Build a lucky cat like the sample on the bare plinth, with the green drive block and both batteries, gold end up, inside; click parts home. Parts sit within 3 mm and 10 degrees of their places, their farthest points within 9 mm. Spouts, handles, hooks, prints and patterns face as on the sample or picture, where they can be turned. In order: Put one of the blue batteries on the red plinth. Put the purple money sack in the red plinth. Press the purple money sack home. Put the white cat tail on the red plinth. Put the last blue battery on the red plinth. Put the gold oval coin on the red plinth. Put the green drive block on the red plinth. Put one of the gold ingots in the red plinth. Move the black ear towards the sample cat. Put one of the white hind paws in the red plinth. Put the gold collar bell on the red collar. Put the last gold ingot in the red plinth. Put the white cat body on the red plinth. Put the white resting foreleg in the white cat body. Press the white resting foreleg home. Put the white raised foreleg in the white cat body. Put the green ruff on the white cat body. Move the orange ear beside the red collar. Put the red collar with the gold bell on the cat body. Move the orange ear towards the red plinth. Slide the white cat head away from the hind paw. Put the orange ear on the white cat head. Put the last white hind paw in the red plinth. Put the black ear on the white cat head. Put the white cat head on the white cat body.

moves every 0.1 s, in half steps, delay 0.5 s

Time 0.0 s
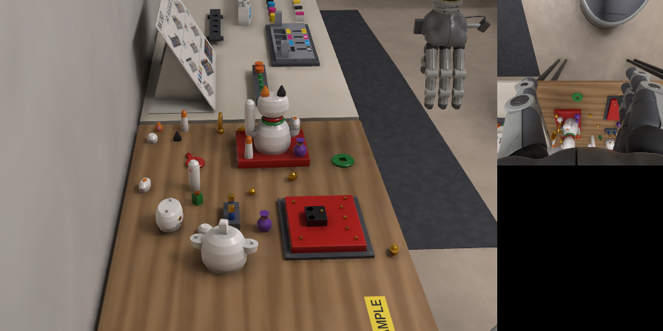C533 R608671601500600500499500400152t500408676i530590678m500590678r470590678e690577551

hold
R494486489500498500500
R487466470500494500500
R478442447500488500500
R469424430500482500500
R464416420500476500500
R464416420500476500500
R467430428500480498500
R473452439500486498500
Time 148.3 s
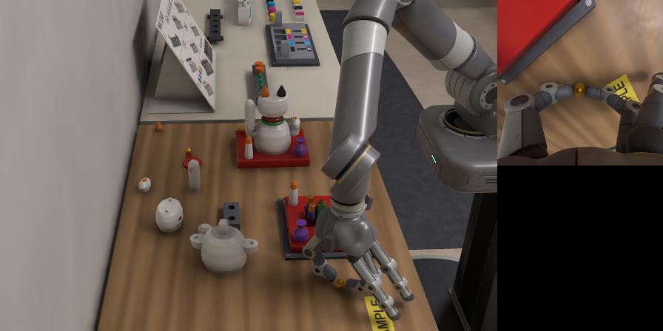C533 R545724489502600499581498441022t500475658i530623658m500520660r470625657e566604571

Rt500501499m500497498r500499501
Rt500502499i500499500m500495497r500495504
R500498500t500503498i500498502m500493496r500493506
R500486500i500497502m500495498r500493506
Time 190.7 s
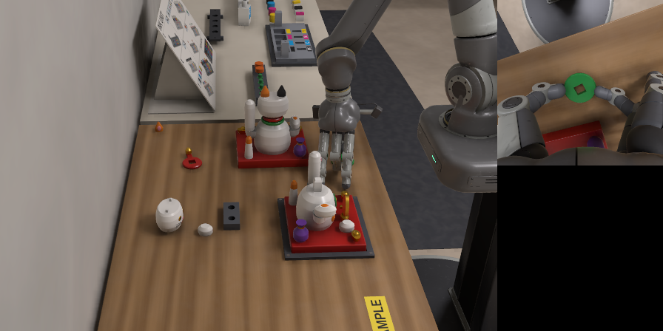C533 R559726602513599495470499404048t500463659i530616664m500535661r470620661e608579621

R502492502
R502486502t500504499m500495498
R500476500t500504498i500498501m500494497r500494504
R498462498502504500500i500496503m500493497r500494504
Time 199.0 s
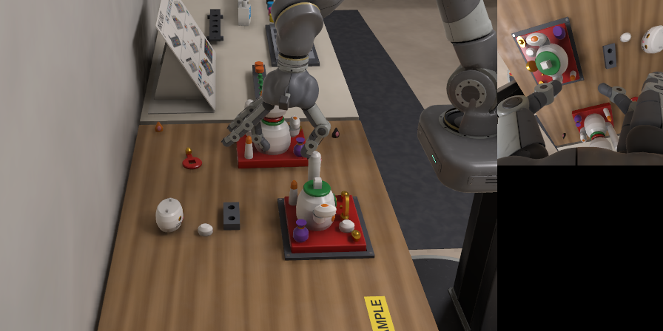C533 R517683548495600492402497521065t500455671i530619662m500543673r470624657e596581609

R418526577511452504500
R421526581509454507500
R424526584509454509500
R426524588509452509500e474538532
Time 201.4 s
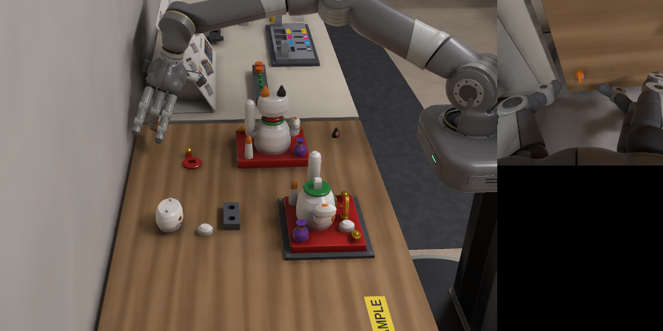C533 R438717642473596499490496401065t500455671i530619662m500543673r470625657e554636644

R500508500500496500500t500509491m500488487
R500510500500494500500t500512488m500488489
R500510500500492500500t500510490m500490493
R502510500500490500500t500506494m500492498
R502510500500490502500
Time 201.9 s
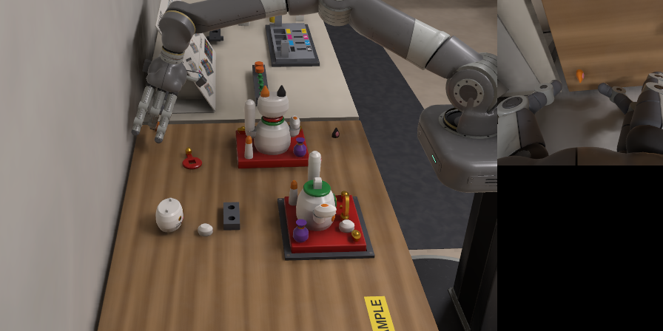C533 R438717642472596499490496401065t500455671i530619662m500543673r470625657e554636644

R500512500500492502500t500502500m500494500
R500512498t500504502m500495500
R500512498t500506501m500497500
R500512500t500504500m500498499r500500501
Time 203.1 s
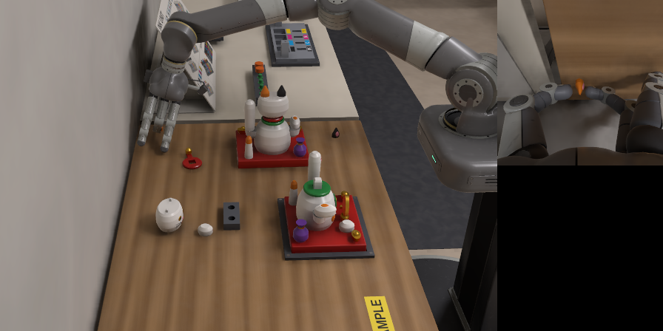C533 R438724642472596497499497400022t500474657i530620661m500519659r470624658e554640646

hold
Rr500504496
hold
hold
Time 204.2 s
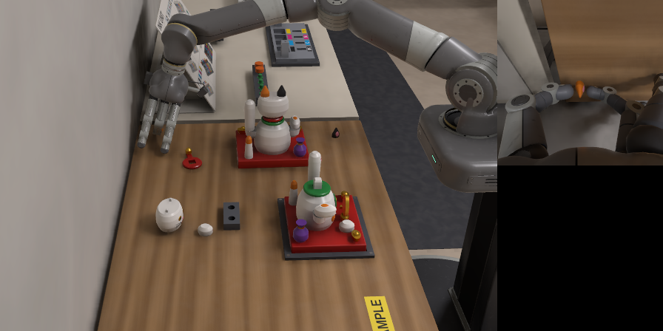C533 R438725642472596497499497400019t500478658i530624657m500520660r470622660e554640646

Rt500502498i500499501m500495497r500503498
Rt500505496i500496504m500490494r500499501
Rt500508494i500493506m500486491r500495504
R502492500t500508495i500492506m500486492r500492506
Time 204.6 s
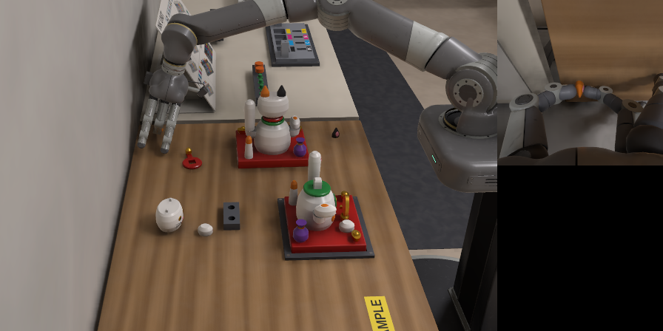C533 R438725642472596497499497400010t500482658i530624657m500514660r470621660e554640646

R502476500t500509495i500492506m500485492r500492506
R502464488i500492506r500492506e504486497
R505460467i500492505r500492505e505480495
R509468440i500492505r500492505
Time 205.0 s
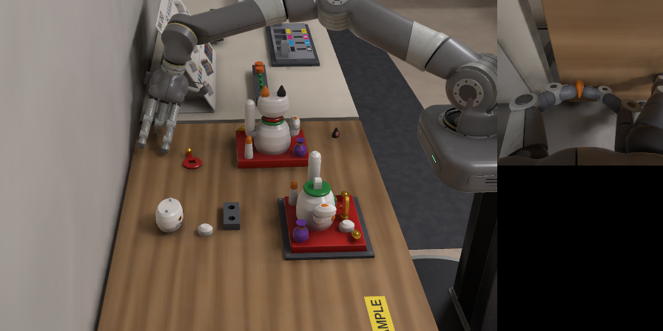C533 R438725642472596497499497400008t500482658i530623658m500514660r470621660e554640646

R516478415i500492505r500494504
R518490400i500493504r500493504
R518498400i500493504
R514510419i500493504r500497501
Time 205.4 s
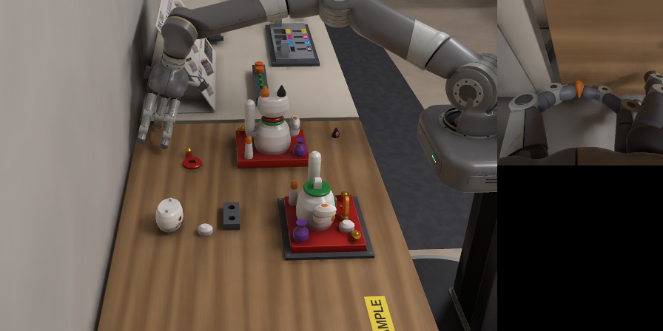C533 R438719640472596497499496400008t500482658i530613666m500513660r470612667e555638646

R510524446i500494503r500497501
R504528473i500494503r500497501e494512501
R502522490r500496502
R502512498i500497502r500495502
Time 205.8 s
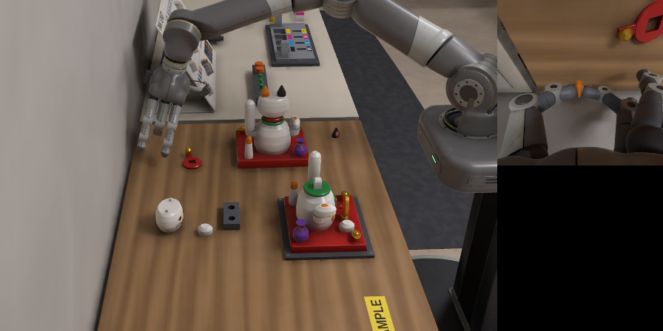C533 R441715621472596497499497400008t500482658i530604671m500513660r470603673e556631642

hold
hold
hold
hold
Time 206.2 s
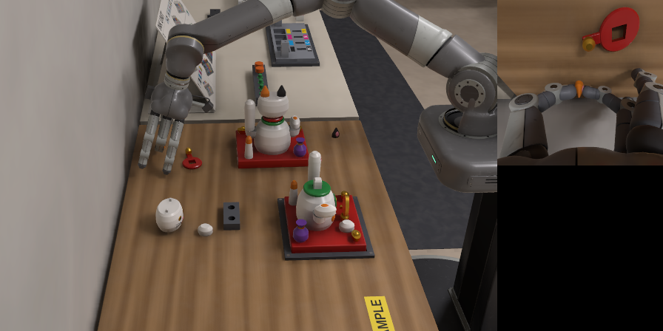C533 R443720611472596497499497400008t500482658i530597675m500513660r470599674e555629639

hold
R500508500498500502500
R500514500497500505500
R500514502
R500516500
R500518498
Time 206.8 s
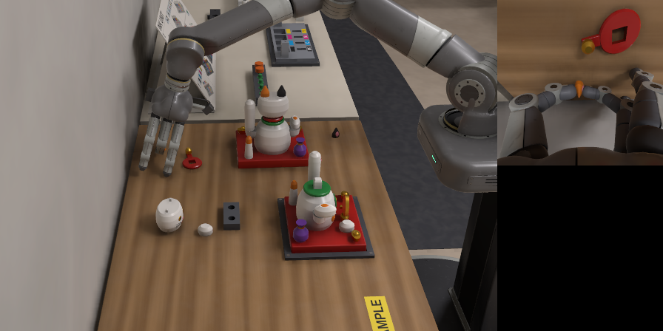C533 R443721610472596497499497400008t500482658i530595676m500513660r470594676e555630639

R499518496
R499518496506500501500
hold
hold
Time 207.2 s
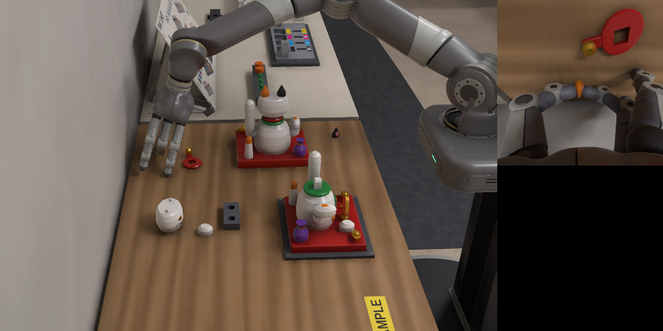C533 R443722611470595494499494400008t500482658i530597675m500513660r470594676e555631641

R498502500500500500500
hold
hold
hold
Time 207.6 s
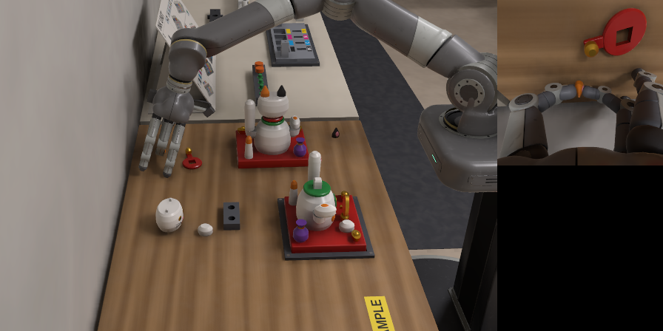C533 R443723611470595493500492400008t500482658i530598675m500513660r470594676e555632642

hold
hold
R500500500500500500500
hold
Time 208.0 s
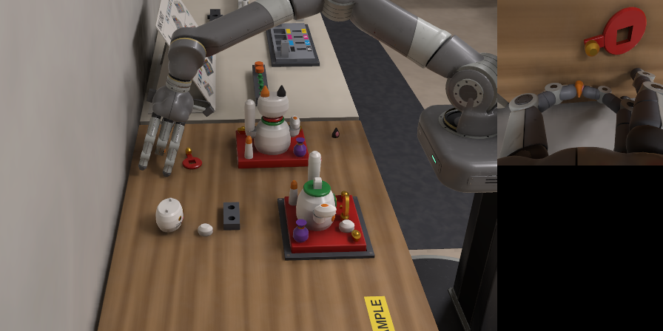C533 R443723611471595490500490401008t500482658i530597675m500513660r470594676e555633643

hold
hold
Rt500508496m500487493
R502508498506500501500t500503498i500499500m500494497
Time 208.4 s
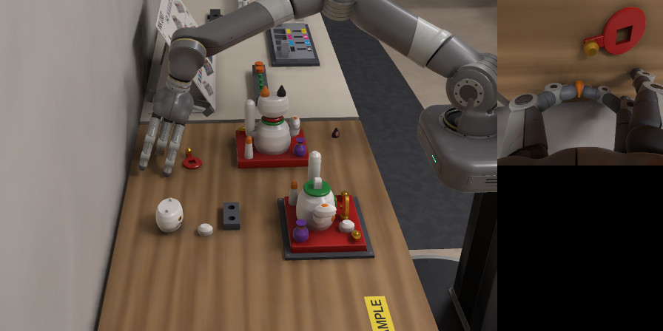C533 R443723611470595491500491400008t500482658i530596676m500513660r470594676e556632643

R501514496510500501500t500499500i500499500m500501500
R503514495508500501500t500498500i500499501m500502500
Rt500496500m500504500
Rt500495500m500504500
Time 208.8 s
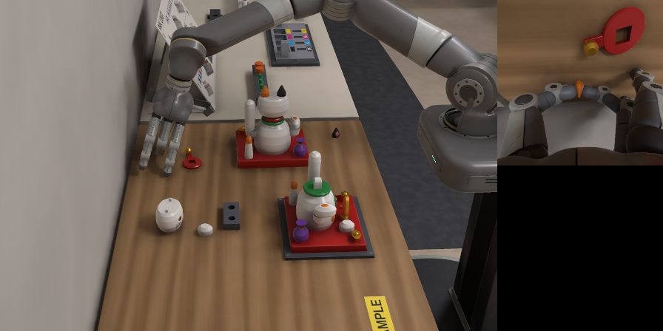C533 R443723611470595491500490400008t500482658i530596676m500513660r470594676e556632643

R501514492t500490500i500506497m500511500r500513494
Rt500486500i500512493m500516500r500520489
Ri500523485r500520488
Ri500518487r500515490
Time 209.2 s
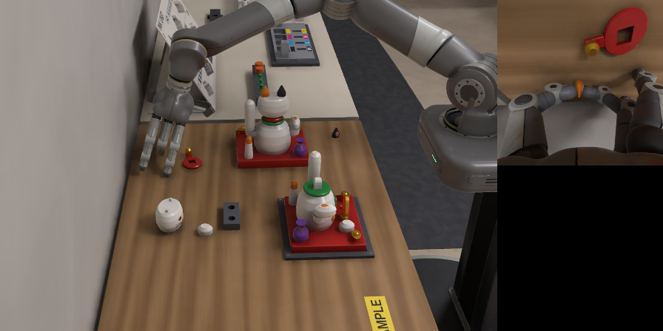C533 R443723611470595493500493400010t500481658i530598674m500514660r470594676e555632642

Rt500496501i500515488r500512490
R500498500t500498500i500510491r500509493
Ri500504496
Ri500500499r500505496
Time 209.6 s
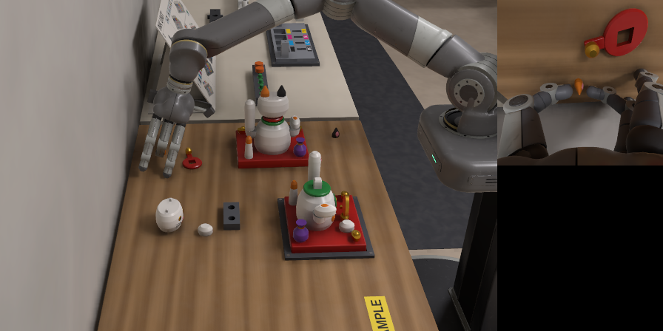C533 R443724611470595493500492400028t500473658i530604672m500524660r470605672e555632642

Ri500498502
R500488500
R500472500
R504456499502504498500
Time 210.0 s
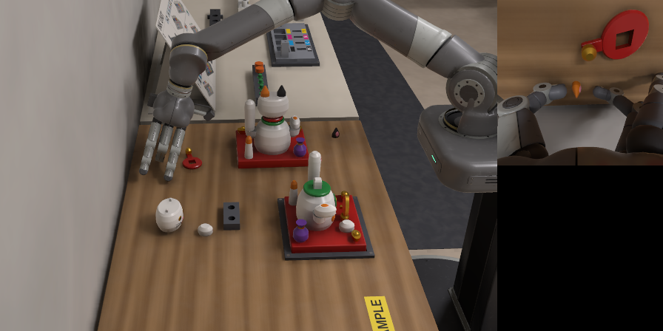C533 R443725610470595495500495400044t500465658i530625657m500532660r470620661e555632641

R511450494501510494500
R532458481500524484500
R554474468500538476500
R567488458500546470500
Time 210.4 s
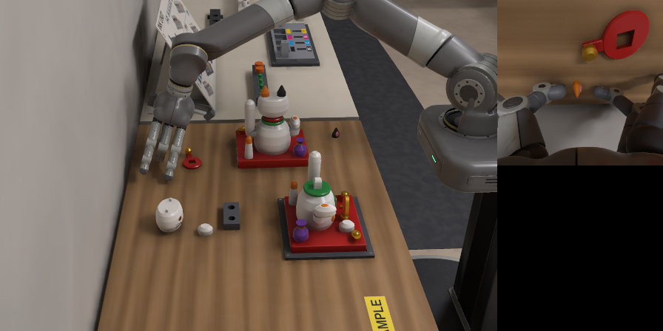C533 R443725610470595495500495400044t500465658i530625656m500532660r470624658e555631641

R570498457495548468500e491492469
R558512469494538473500
R540526482495526481500
R521528489498514488500
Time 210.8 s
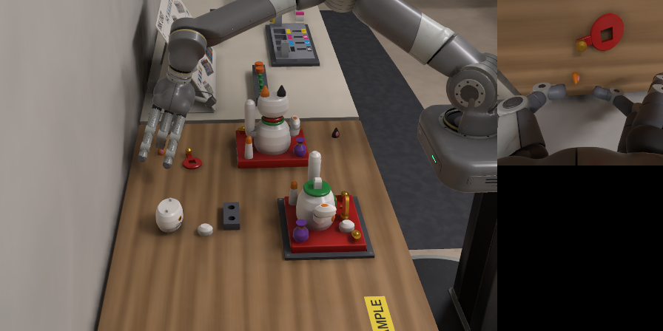C533 R447715609475597498490496401045t500465658i530624657m500532660r470625657e556625637

R507520495
R500510498
hold
hold
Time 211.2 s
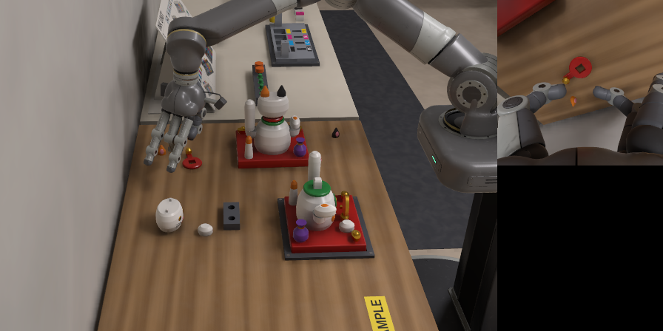C533 R461714601495600501458499409045t500465658i530624657m500532660r470625657e556621631

hold
hold
R500520500
R500538500
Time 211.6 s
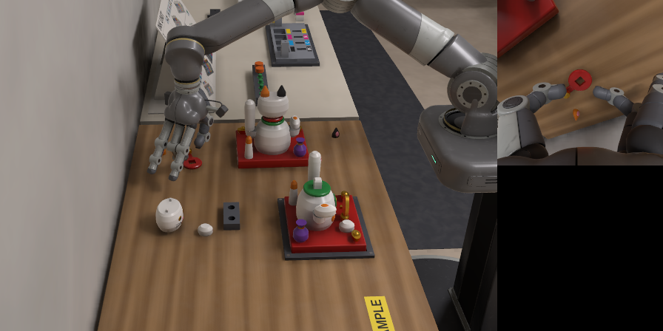C533 R464718599500600500453500412045t500465658i530624657m500532660r470625657e554623630

R500538500
R500524500
R500512500
hold
hold
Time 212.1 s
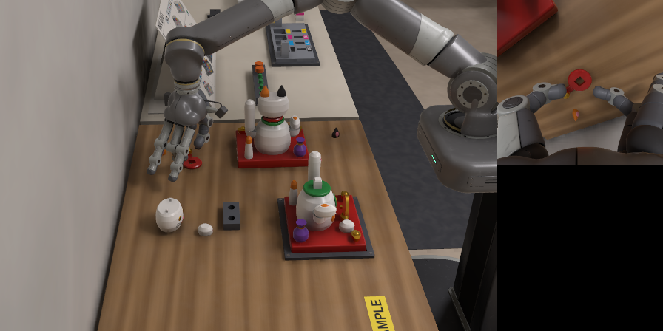C533 R464720599500600500453500412045t500465658i530624657m500532660r470625657e554624630

Rt500500501m500497499r500499501
Rt500502500i500497502m500494498r500496503
R500500500i500494505r500494505
R500502500t500502499i500493506r500493506
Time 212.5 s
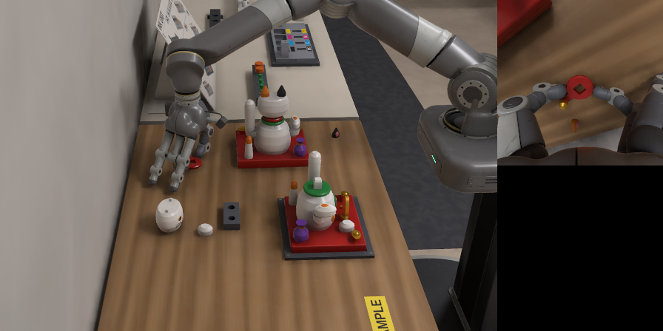C533 R464726599500600500453500412045t500465658i530624657m500532660r470625657e552627630

Rt500504499i500492506m500495500r500492506
Ri500492506r500492506
Ri500493505m500496500r500493505
Rt500503499i500492505m500497499r500493505
Rt500502499i500494504m500498499r500494504
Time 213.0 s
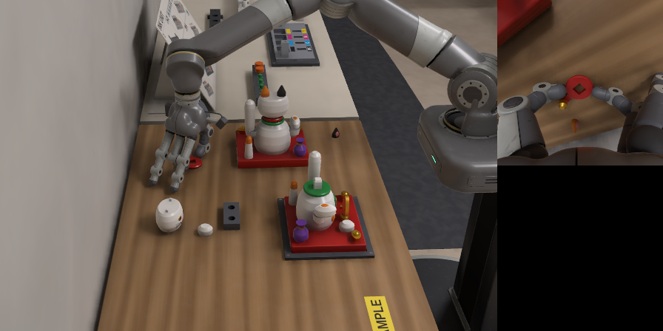C533 R464726599500600500453500412042t500465658i530621660m500530659r470621660e552627630

R501506504i500497502r500497502
R501508504i500500501r500499500
Ri500502499m500499500r500501499
Rt500501500i500502498r500502498
